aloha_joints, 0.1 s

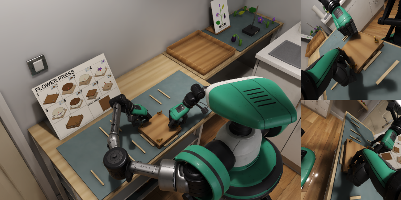R joints 50 54 -55 128 72 -64 -9, 376 -65 52, 0 0 -100, 32 95 0, 7, tips 17 31 107, 18 63 108, 7 43 74, -10 40 66, -21 39 60. L joints 83 34 -79 78 112 -76 -68, 507 67 64, -1 2 -100, 30 95 2, 11, tips 17 -28 107, 17 -66 107, 7 -43 74, -10 -40 66, -21 -39 60. Torso joints 254. Base. Camera -199 653 1173, 51 -48 -71, -68 -73 0
[1.440, 0.592, -1.386, 1.363, 1.947, -1.329, -1.189, 0.12, 0.017, -0.028, 0.107, 0.017, -0.066, 0.107, 0.007, -0.043, 0.074, -0.010, -0.040, 0.066, -0.021, -0.039, 0.060, 0.866, 0.951, -0.954, 2.233, 1.257, -1.125, -0.162, 0.08, 0.017, 0.031, 0.107, 0.018, 0.063, 0.108, 0.007, 0.043, 0.074, -0.010, 0.040, 0.066, -0.021, 0.039, 0.060, 0.254, 0.000, 0.000, 0.000]

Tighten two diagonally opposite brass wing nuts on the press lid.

[1.435, 0.763, -1.421, 1.642, 1.741, -1.017, -0.605, 0.07, 0.018, -0.033, 0.106, 0.018, -0.062, 0.106, 0.007, -0.044, 0.074, -0.010, -0.040, 0.066, -0.021, -0.039, 0.060, 0.811, 0.965, -0.952, 2.355, 0.931, -1.160, 0.328, 0.07, 0.018, 0.031, 0.107, 0.017, 0.063, 0.107, 0.007, 0.043, 0.073, -0.010, 0.040, 0.066, -0.021, 0.039, 0.059, 0.254, 0.000, 0.000, 0.000]
